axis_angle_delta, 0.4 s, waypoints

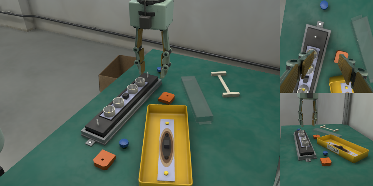R 478 -536 113, 0 0 -100, 10 -100 0, 70. Camera -242 -914 578, 70 42 -57, 49 -87 -4

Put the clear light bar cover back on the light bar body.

position: 3.4 -13.6 -1.7; rotation: 0.00 0.01 1.00 25.0
